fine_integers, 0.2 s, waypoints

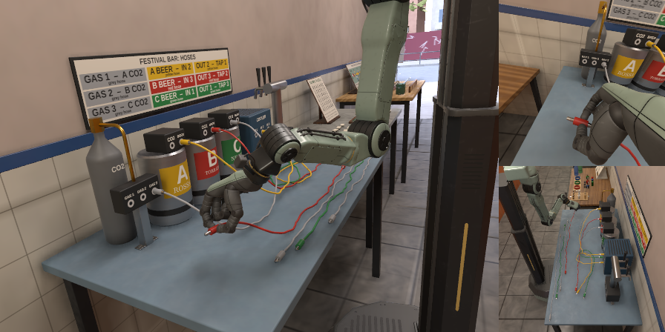R 464 408 915, 17 40 -90, 89 -45 -3, 1, tips 22 42 127, 24 69 130, 8 54 76, -14 52 67. Base. Camera 130 1064 1309, 32 -90 -31, -95 -31 -9
46420,40794,91536,-24118,-14797,-5247,82,2223,4187,12731,2445,6927,12954,836,5431,7582,-1362,5213,6699,0,0,0

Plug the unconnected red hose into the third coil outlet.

48078,35953,94852,-25488,-12956,-5227,0,2491,6185,11613,2863,5034,11850,839,5351,7633,-1360,5216,6691,-1,0,2
